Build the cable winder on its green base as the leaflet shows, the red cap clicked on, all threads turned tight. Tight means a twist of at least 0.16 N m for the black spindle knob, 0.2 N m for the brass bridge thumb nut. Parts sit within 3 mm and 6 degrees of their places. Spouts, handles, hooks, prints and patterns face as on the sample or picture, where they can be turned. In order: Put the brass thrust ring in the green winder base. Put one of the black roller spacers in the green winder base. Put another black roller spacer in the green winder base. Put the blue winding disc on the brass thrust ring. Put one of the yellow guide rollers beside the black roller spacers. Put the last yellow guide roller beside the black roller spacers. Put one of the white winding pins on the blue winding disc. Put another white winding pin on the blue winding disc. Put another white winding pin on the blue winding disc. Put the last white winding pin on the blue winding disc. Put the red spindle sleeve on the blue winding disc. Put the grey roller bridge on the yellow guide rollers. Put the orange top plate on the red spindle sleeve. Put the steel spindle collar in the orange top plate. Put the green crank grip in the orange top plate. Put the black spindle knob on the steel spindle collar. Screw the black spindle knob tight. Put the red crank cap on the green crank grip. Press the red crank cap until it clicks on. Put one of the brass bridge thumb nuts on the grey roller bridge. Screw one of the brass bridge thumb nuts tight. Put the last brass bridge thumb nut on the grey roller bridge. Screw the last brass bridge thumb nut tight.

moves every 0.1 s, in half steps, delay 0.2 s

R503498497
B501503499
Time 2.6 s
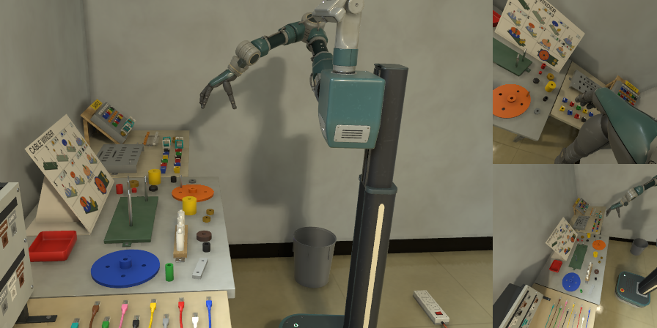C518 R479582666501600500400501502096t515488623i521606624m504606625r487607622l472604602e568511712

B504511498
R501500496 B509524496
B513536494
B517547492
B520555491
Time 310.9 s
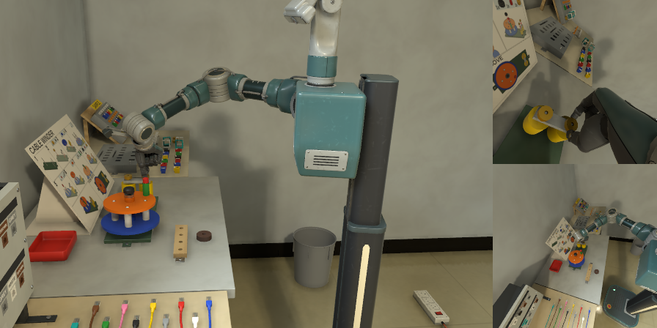C518 R421627600500600504508496600008t512530624i516562625m507545563r490543556l478542551e480555622

R502500498500502500500
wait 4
Rt515533485
hold
hold
Rt509517495i502485495
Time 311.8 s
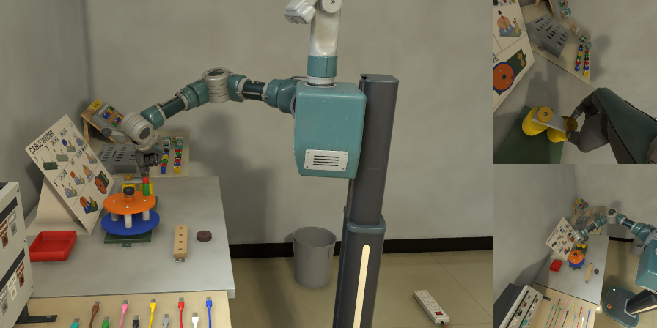C518 R421627600500600504508496600009t513530624i516562625m507545563r490543556l478542551e480555622

Rt499500500i500499500
Rt499499500i500501500
Rt500499500i500501500
Rt501499500i500502500
Rt501498500i500502500
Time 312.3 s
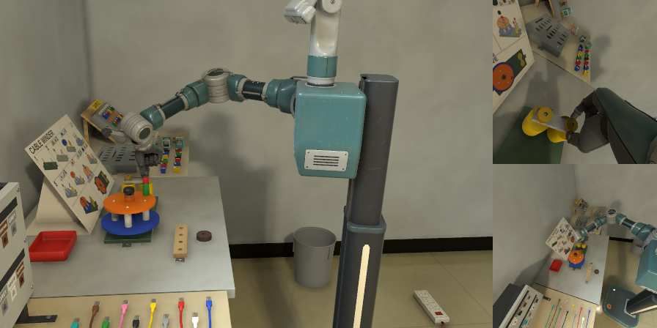C518 R421628600500600504509496600012t512528624i516565626m507545563r490543556l478542551e480555622

Rt502491500i500509500m500499504r500498504l500499503
Rt502487500i499514500m500498507
Rt502490500i499511500m500498507r500498507l501498506
Rm500500507r500500504
Ri500501500r500500504l500500503
Rm500500503r500500502l500500502
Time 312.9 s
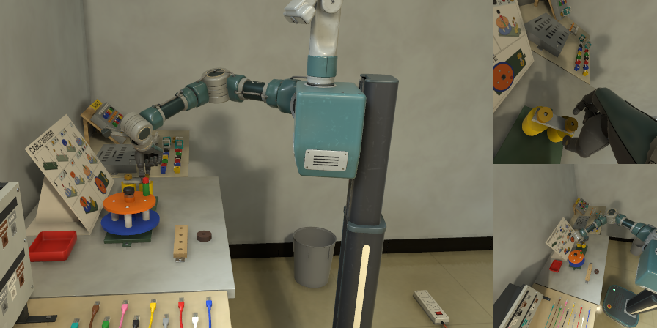C518 R421628600500600504509496599030t514516624i515578626m507543570r490541561l478540556e480555622

Rr500500502l500500502
Rm500500501r500500502
R500492498t500501500
R500478498r500499501
R504456499e505472505
R510430498498500500500e507456507
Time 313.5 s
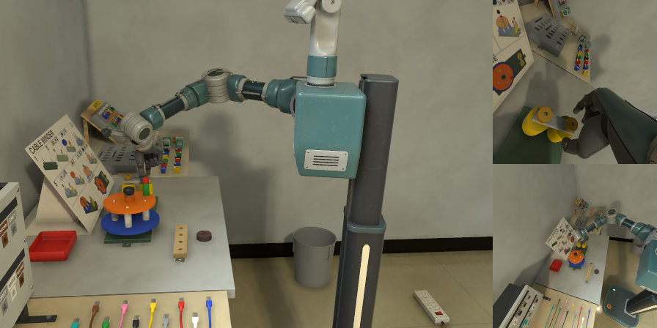C518 R421627600500600504509496599031t515515624i515578626m507544574r490541565l478540559e480555622

R518410499e516434513
R524400500496500499500e522422514
R528400500e528418513
R528402500496500499500e531420509
R524418500e528432504
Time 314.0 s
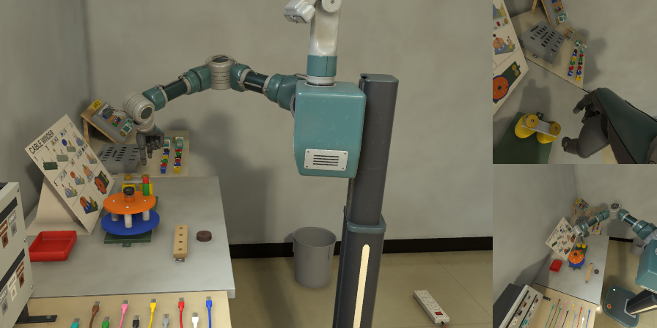C518 R424608600500600502509498600030t515516624i515578626m507544574r490540566l478540559e485538625

R516442498498500500500e520456503
R510468498498500500500
hold
hold
hold
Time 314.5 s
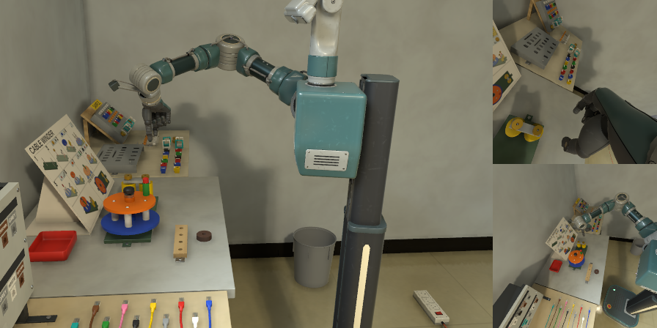C518 R429593600500600500509500600030t515516624i515578626m507544574r490540566l478540559e489528626

hold
hold
hold
hold
hold
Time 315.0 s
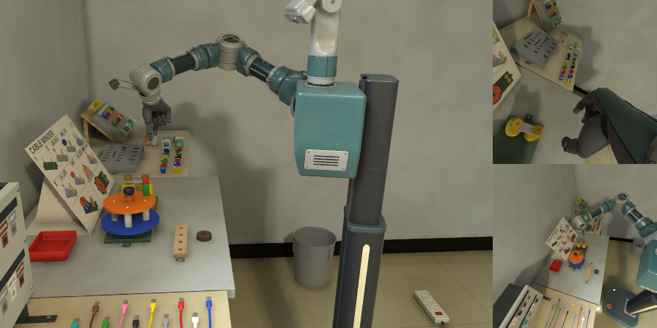C518 R429593600500600500509500600030t515516624i515578626m507544574r490540566l478540559e489528626

hold
hold
hold
hold
hold
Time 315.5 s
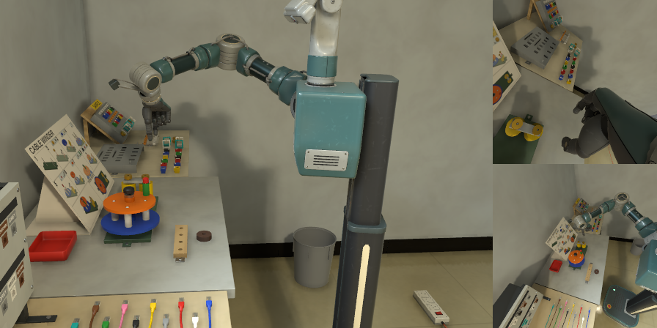C518 R429593600500600500509500600030t515516624i515578626m507544574r490540566l478540559e489528626

done
